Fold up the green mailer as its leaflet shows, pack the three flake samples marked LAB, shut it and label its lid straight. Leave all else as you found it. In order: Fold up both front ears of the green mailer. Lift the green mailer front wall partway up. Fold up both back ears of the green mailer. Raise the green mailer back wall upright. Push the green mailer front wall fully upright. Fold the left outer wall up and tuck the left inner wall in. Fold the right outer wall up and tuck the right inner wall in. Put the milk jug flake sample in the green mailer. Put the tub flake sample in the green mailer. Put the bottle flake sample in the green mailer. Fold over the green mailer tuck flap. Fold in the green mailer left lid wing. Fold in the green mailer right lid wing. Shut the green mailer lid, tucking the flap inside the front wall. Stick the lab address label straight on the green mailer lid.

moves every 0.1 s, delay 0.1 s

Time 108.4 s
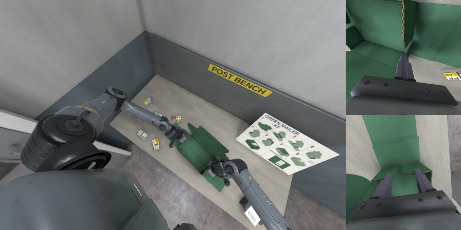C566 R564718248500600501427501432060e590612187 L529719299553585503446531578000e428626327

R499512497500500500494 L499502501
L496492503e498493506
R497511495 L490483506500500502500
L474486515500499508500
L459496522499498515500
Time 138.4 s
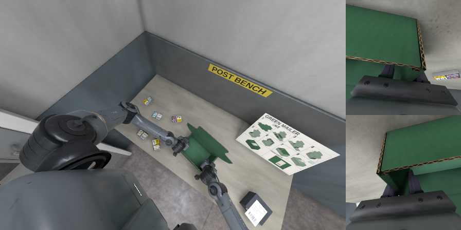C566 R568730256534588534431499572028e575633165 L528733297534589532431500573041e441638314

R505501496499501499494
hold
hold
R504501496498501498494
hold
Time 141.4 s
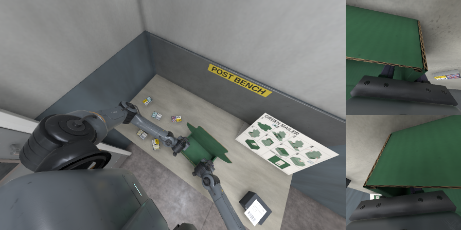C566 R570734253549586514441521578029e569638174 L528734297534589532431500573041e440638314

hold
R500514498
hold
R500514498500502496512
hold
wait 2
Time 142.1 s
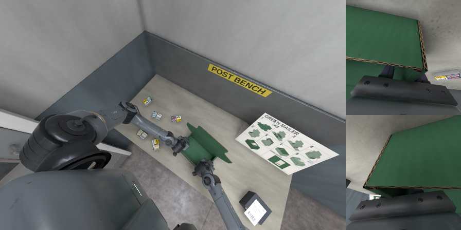C566 R570734253548586514440521578029e569638174 L528734296534589532432500573041e440638314

hold
hold
R495504498 L493494497
R490494497 L489480493
R483480495 L485465488
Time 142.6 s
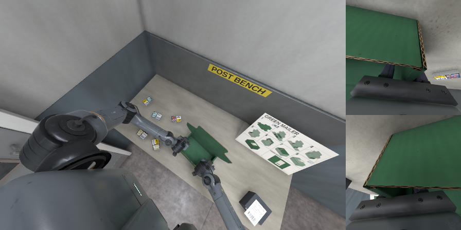C566 R570733253549586512441522578041e568638174 L527732296534589532432500573041e439638315

R482467495 L485457487501500499503
R483460497 L486461493501504501500e484485515
R482461496501500499500 L486471501501509502506e483485514
R486472496501495501500 L487484509502513503500
R493484495500490501500 L489494513502516505509
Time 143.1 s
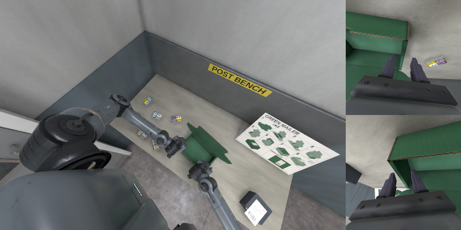C566 R560716250551585513442523578041e571636168 L519713292535588531437498577041e430631322

R499492496500487502500 L491499514501518506500
R501497498500485502500 L490500516501519505503
R500499498500484502500 L488500515502519505500
R500499499501484503503e518482496 L486501512502518505504
R500499499501484503500 L486502508501518505500
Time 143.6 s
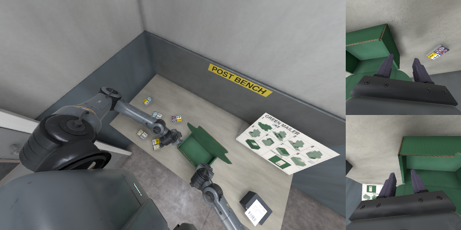C566 R559712248543586525424520562041e577630162 L513711300536591522467490594053e422624327

R500499499500484503500 L485502506501518506503
R500500498500484503500 L484502503502518506500e497486509
R500499498500484502500 L485503500502519505503
R501499498500484502500 L485503499501519505500
R500500498501484503500 L484503498501518505504
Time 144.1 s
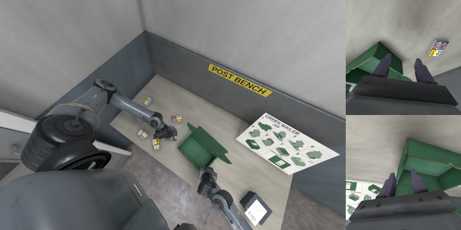C566 R559711247529588537408516535044e585620160 L505712302532594513503486599063e419616332

R500499498501484503500 L483503495502518505500
R501499498500485502500 L483504494502518505503
R501499498500485502500 L482504494502518506500
R500499498500484503500e508487497 L481504494501518506503
R501499497500484503500 L482504493501518505500
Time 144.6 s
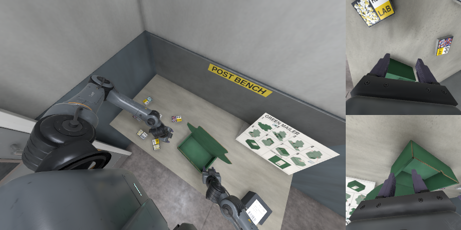C566 R559710246513589544401511506044e589614155 L495713300526596505539485591070e417613334

R501499498500484503500 L482503493502518505500
R500499498500484502500 L482503493502518505500
R501499498501484502500 L482504494501519506500
R501499498501484503500 L482504493501519506500
R501499498500485503500 L482504493502518505503
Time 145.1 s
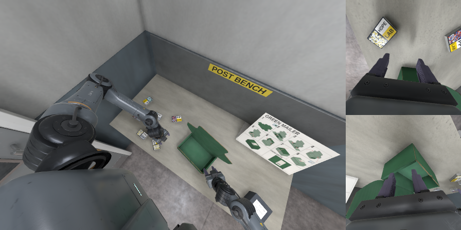C566 R559709245494589546403507475044e593608154 L485715296517599500569488571073e416611335

R501499498500485502500 L481504493502518505500e503497502
R500499498500484502500 L481503493501518505500
R500499498500484503500 L483503493501518505500
R500499498500484503500e505493510 L481504493502518506500
R501500497500484502500 L482504493502518506500
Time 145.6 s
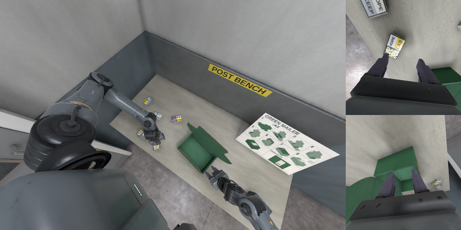C566 R559709244476588542415502447044e595604156 L475717292507600499591494542076e417610335

R501499498500485502500 L484503494502517505500
R500499499500491502500 L491502497501510503500
R500500500 L497501499
hold
hold
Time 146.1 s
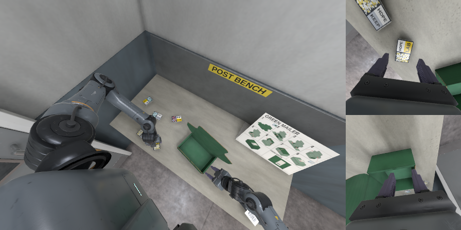C566 R560709243465587536428500431044e596602160 L468718290500600501598500520076e418611335

L500500500
hold
L501499500
L502499500
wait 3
L499512500
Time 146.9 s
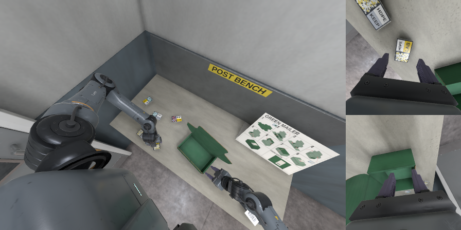C566 R560709243465587536427500431044e596602160 L469718290500600501598500520076e419611335

L499524500
L499532499
L500535498
L500529499
L500521500
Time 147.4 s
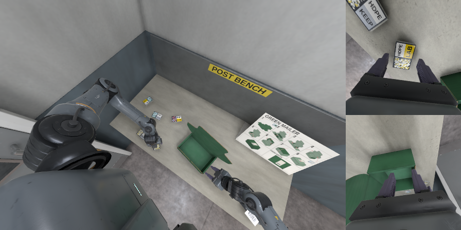C566 R560709243465587536427500431044e596602160 L468731290499600501598500520076e421617332

L500511501
hold
hold
L500499500500500500476
hold
hold
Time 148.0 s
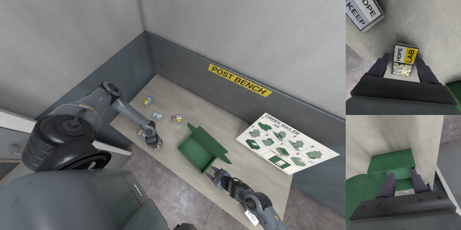C566 R560709243465587536427500431044e596602160 L468737290500600501598500520076e422620330

hold
hold
hold
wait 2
L500488500500500500497
L500473500e495486509
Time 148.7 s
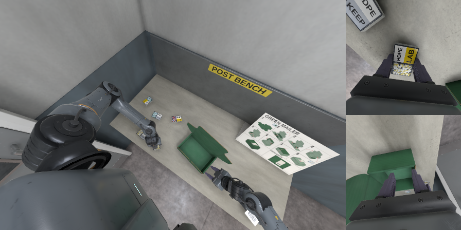C566 R560709243465587536427500431044e596602160 L468737290500600501598500520054e422620330

L503461501499497499500
L509455501498493499500
L524462501497491499500
L541474501497491499500
L551483502498491499500
